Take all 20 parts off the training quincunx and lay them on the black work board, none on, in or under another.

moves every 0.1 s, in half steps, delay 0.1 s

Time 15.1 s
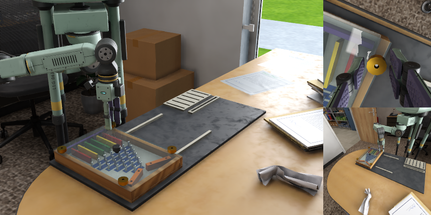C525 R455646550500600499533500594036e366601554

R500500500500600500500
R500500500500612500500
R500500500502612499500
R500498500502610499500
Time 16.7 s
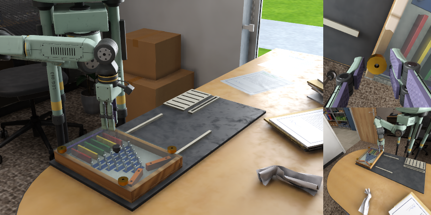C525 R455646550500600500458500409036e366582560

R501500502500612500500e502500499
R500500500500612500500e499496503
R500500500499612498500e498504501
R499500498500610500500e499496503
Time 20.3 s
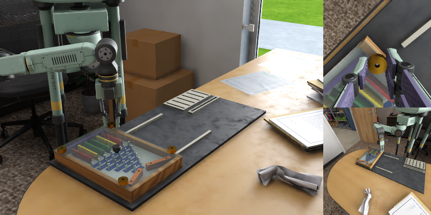C525 R455646549500600499597500523025e366599554

R499500503501388502500
R499500503501390502500
R498500501501396502500
R498500501500434500500
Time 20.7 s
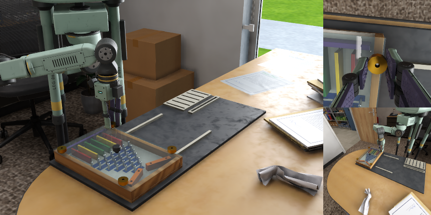C525 R455646550500600499549500587025e367603553

R498500501500476500500
hold
hold
R498500501501502502515
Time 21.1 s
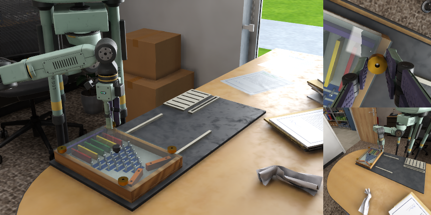C525 R455646550500600499530500595025e367606553

R498500501501502502511
hold
hold
R500500500500508500500e496484505
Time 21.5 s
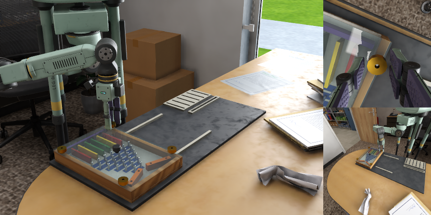C525 R455646550500600500531500595036e367606552

R500500500500546500500e491442517
R500500500500588500500e488426523
R500498500500606500500
R500500500499610498500
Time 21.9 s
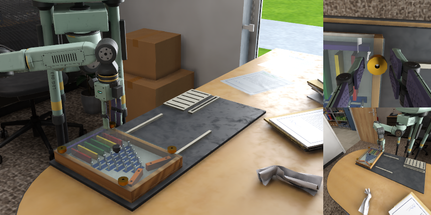C525 R455646550499600500569501572036e366596555

R500500500499610498500
R500500500500610500500e499474510
R500498500500612500500
R500500500500610500500
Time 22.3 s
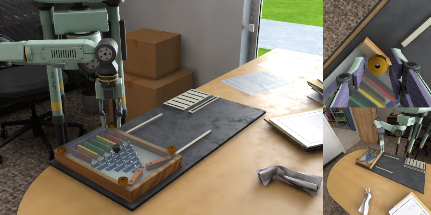C525 R455646550499600500600501498036e366588558

R500500500500612500500e498468513
R500500500499612498500e498496504
R500500500499610498500e497502502
R500500500500612500500e497504499
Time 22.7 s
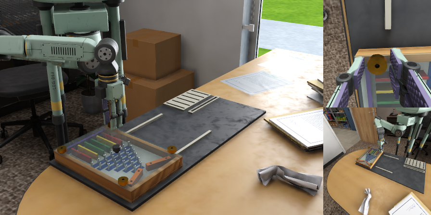C525 R455646550500600500566500425036e366582560

R500500500500612500500e500500500
R500500500500610500500e496502500
R500500500500612500500e501494502
R500500500500612500500e498500501
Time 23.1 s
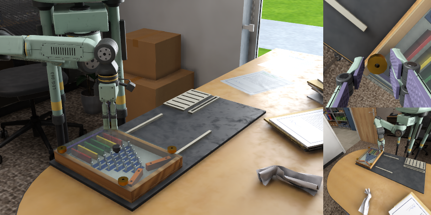C525 R455646550500600500489500401036e366583560

R500500500500612500500e499496503
R500500500500610500500e500500500
R500500500500612500500e498498501
R500500500500612500500e498502501
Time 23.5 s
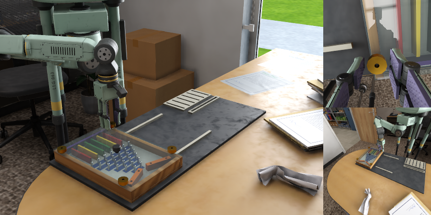C525 R455646550500600500419500442036e366582561

R500500500500614500500e499496503
R500500500500604500500e499516494
R500500500500564500500e499520491
R500500500500522500500
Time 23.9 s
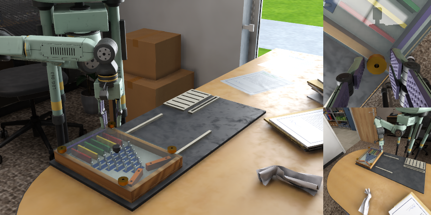C525 R455646550500600500401500515036e365583560

hold
hold
R500500500500500500484
hold
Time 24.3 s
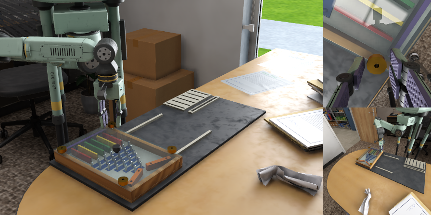C525 R455646550500600500402500519036e365584560

hold
hold
R500500500
hold
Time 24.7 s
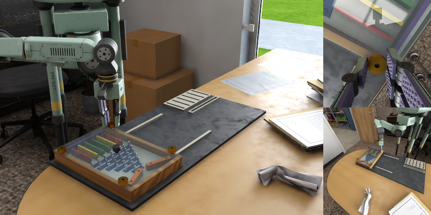C525 R455646550500600500402500519025e365584560

R500500500500492500493
R500500500500454500504
R500500500500412500500
R500500500500394500500
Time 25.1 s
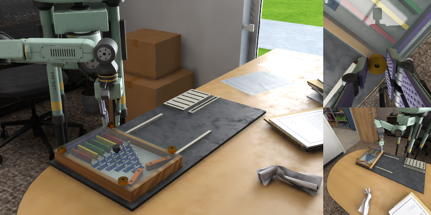C525 R455646550500600500400500496025e365586559

R500500500500388500500e502554480
R500500500500388500500
R500500500500390500500
R500500500500388500500e503518494
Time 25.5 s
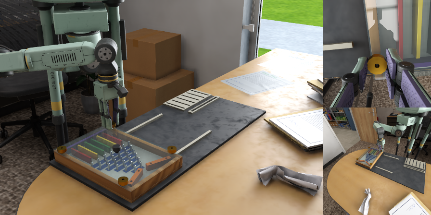C525 R455646550500600500435500424025e366596555

R500500500500388500500e499506498
R500500500500388500500e499506498
R500500500500388500500e497496502
R500500500500388500500
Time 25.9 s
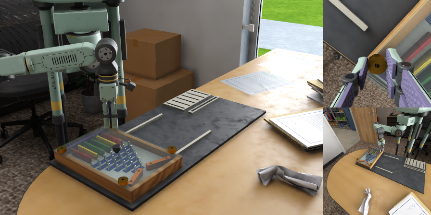C525 R455646550500600500514500401025e366599554

R500500500500390500500e498498501
R500500500500388500500e497496502
R500500500500386500500e499492503
R500500500500386500500e498498501
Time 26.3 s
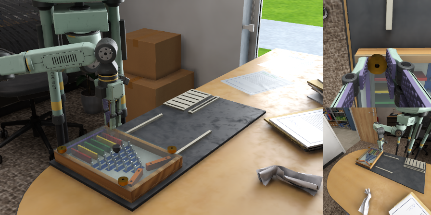C525 R455646550500600500582500443025e366599554

R500500500500388500500e497506499
R500500500500388500500e497498502
R500500500500388500500
R500500500500390500500e501494502
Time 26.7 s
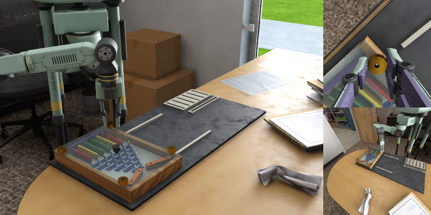C525 R455646550500600500597500523025e366598555

R500500500500388500500e497498502
R500500500500388500500
R500500500500396500500
R500500500500432500500
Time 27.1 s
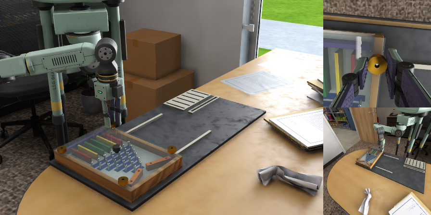C525 R455646550500600500549500587025e366601554

hold
hold
hold
R500500500500500500515
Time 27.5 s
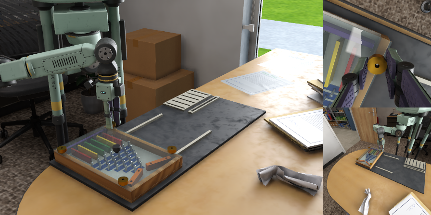C525 R455646550500600500531500595025e367604553

R500500500500500500511
hold
hold
R498500501500524500500
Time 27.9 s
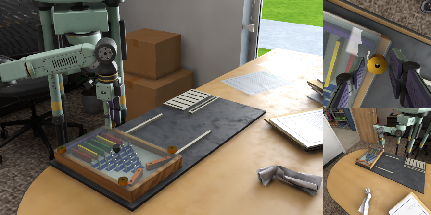C525 R455646550500600500531500595036e367604553

R498500501500568500500
R500500500500600500500
R502500499500612500500
R500500500500610500500e497450515
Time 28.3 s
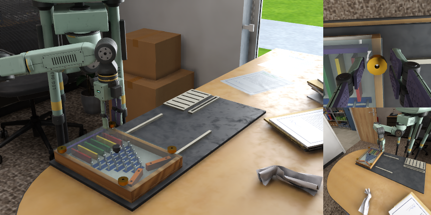C525 R455646550500600500576500565036e366600554

R500500500500610500500
R500498500500612500500
R500500500502612499500
R500500500500608500500
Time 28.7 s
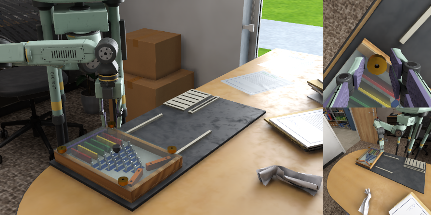C525 R455646550499600500599501487036e366589558

R499500498500610500500e499466514
R500500500499612498500e498488508
R500500500499612498500e498500504
R500500500500608500500e498500501
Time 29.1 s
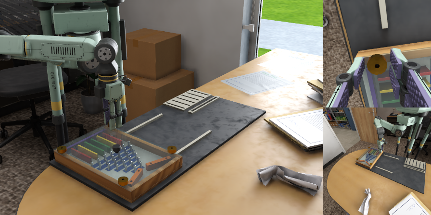C525 R455646550500600500557500418036e366582560

R500500500500610500500e498498501
R500500500500612500500e498500501
R500500500500612500500e498500501
R500500500500612500500e498500501
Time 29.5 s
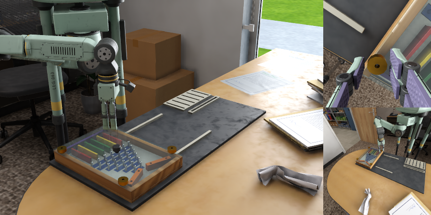C525 R455646550500600500479500402036e366582561

R500500500500612500500e498510497
R500500500500610500500e500500500
R500500500500610500500e499502498
R500500500500612500500e499494503
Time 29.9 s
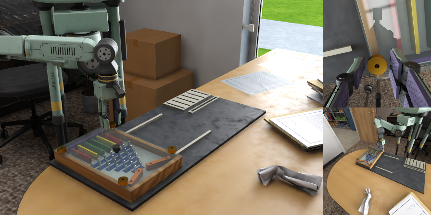C525 R455646550500600500414500449036e365583561

R500500500500612500500e500502500
R500500500500612500500e501496502
R500500500500612500500e499504498
R500500500500584500500e501506497
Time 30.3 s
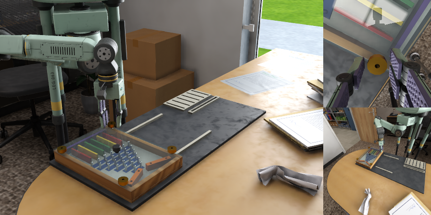C525 R455646550500600500405500530036e365582561

R500500500500542500500
hold
hold
R500500500500500500484
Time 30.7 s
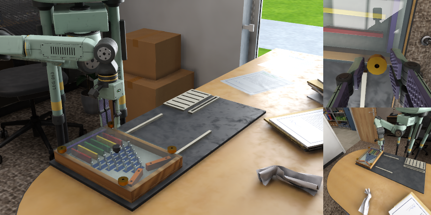C525 R455646550500600500417500556036e365583561

hold
hold
hold
hold
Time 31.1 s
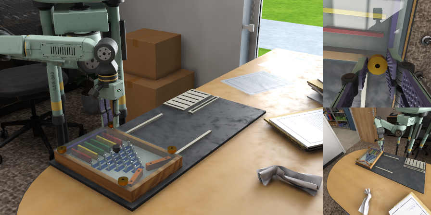C525 R455646550500600500418500557026e365582561

hold
R498500501500498500493
hold
R498500501500492500500
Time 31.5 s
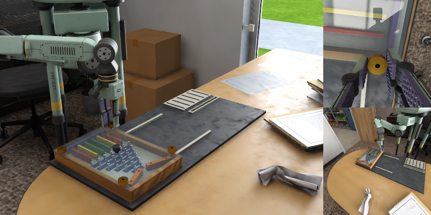C525 R455646550500600500417501556025e365583561

R498500501500454500500
R498500501500412500500e500542484
R498500501500394500500
R498500501500388500500
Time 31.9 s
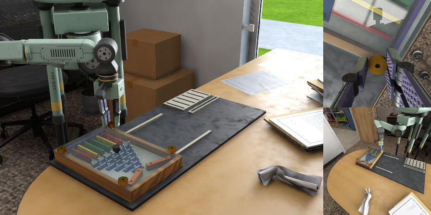C525 R455646550501600500401501516025e365587559

R498498501500388500500
R498498501500386500500e506550483
R498498501500386500500e504542486
R498498501500388500500e502510496
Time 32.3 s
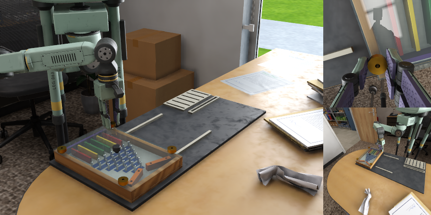C525 R455646550500600500422501438025e366597555

R499498498500390500500
R499498498500388500500e499490503
R499498498500388500500
R500498500500388500500e498486504
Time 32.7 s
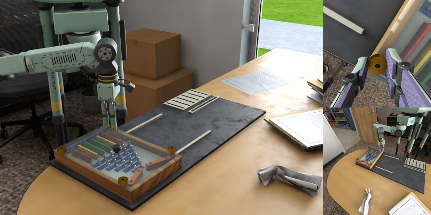C525 R455646550500600501493501400025e366599555

R499498498500388500500
R500496500500390500500e498494501
R500496500500390500500e501490502
R500496500499388498500e501498502
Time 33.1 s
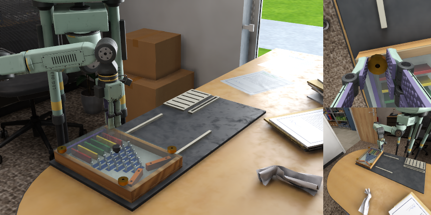C525 R455646550500600501569501428025e366598555

R500496500500386500500e500498500
R500496500500388500500e501506497
R500496500500390500500e498496501
R500496500500388500500e502500499
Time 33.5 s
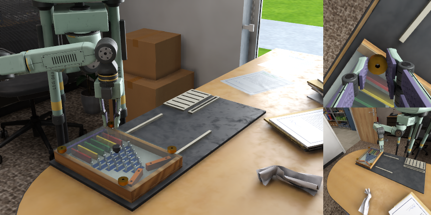C525 R455646550500600500600500502025e366598555

R500496500500388500500e498496501
R500496500500390500500e498498501
R500498500500388500500
R501500502500396500500
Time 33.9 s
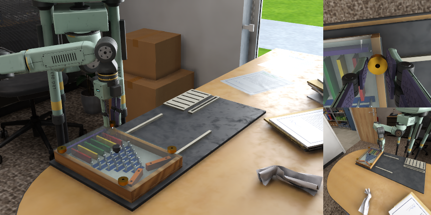C525 R455645550500600500565501576025e366598555

R500500500500438500500
R500500500500476500500
hold
hold
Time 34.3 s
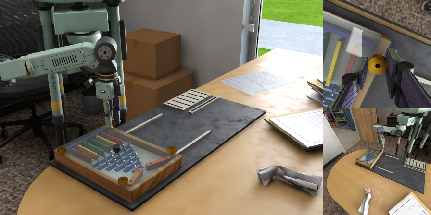C525 R455645550500600500531500595025e367603553

R500490500
R500478500
R500468500
R501466502
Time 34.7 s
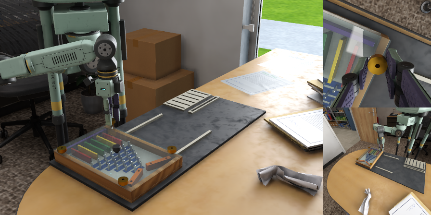C525 R455642550500600500531500595025e367602553

R500476500
hold
hold
hold
R525492511500520500500e520472491
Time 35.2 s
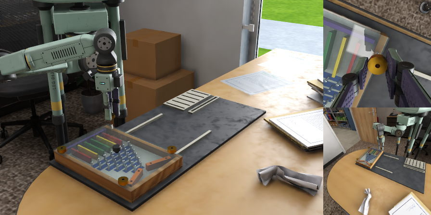C525 R455638550500600500531500595025e368599553

R551486524500542500500e542448480
R565490532500566500500e554436478
R565496532500586500500e555430484
R566498534502596499500
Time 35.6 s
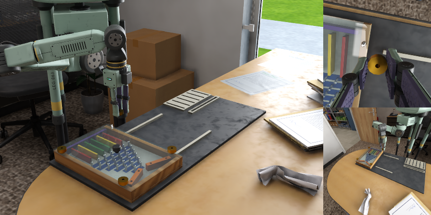C525 R464636554499600499557501582025e375590550

R565498532501596497500e560454484
R565498532499596498500e567478475
R564500530499596498500e571494471
R565500532501596497500e573506470
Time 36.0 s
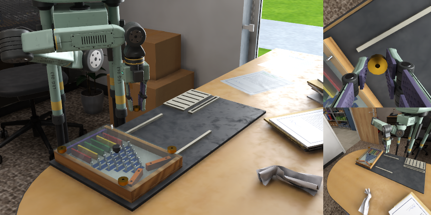C525 R478636561499600500597501525025e389579546

R565500532501596497500e574510471
R564500530500596500500e578508476
R564500530500598500500e577504481
R562500531499596498500e575504486
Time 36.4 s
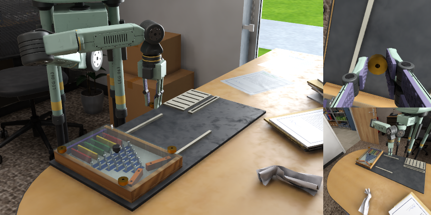C525 R492636568499600500589501455025e406580540

R562500531499596498500e572496493
R562500531501594497500e574502496
R565498532501596497500e573502499
R565500532500598500500e576506500
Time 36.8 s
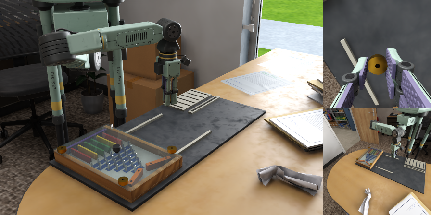C525 R505636575500600500538500407025e423580539

R565500532500596500500e576498507
R567502533499594498500e577504509
R574506536499592498500e579496517
R579532540499568498500e582498522
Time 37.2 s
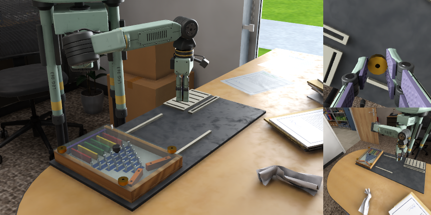C525 R520636582500600500467500406025e440581540

R580558539499544498500
R554574526501520497500
R526578513501506497500
R507564505
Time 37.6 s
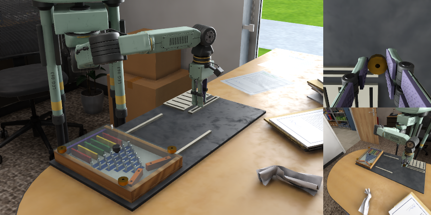C525 R535647590499600500435499424025e457583545

R500544500
R499522498
hold
hold
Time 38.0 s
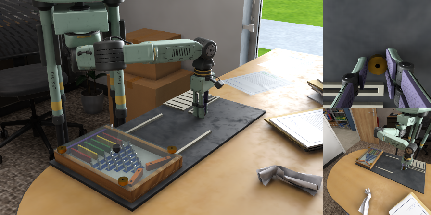C525 R536657590500600500435500424025e459587544

R500502500500500500514
R500502500500500500513
hold
hold
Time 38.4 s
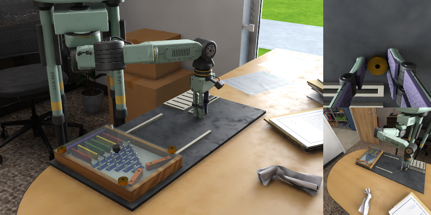C525 R536657590500600500435500424033e459587544

R500494500
R500470500
R496442498500502500500
R479418487500508500500e470476496
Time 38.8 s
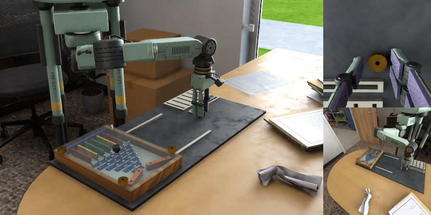C525 R536653590500600500435500424038e458586544

R457412469500518500500e450490485
R426434448501540502500e415488477
R404466433501564502500e386482478
R391486424500580500500e366480485
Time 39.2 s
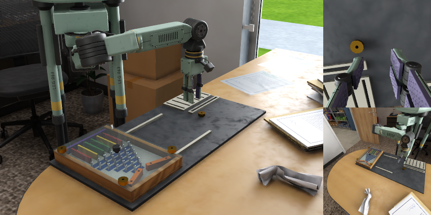C525 R524638582501600500420501440038e447582541

R391498427501586502500e369510486
R391502427501588502500e372518495
R390502425501590502500e365504511
R390500425499590503500e367490526
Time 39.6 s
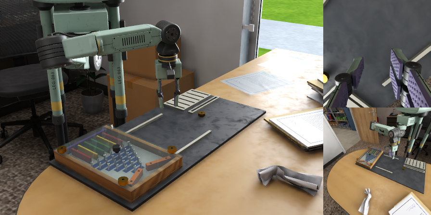C525 R501637566501600500400501500038e418582538

R391500427499588503500
R390502425501590502500
R391502427501588502500
R390500425501590502500e403490561
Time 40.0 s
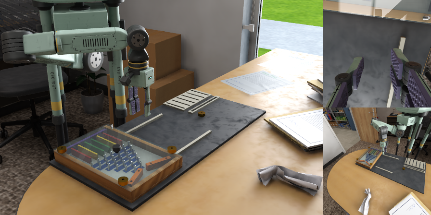C525 R477637549501600500422501562038e389580546

R391500424501588502500e413492562
R392500426499588503500e425490562
R390500425499588503500
R390500425499584503500
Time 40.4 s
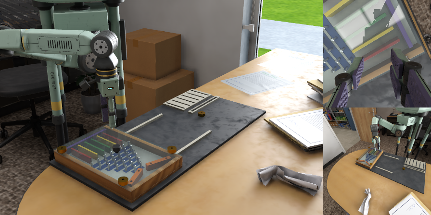C525 R454636533500600500477500597038e369578559

R392500426500576500500
R401502433500552500500
R407502436498532501500
R426502448e481514515
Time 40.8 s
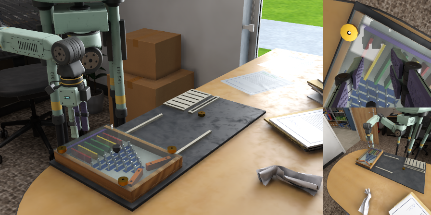C525 R431637517501600501525499597038e359577570

R447502464499502503500e488516507
R473504481
R492502493
hold
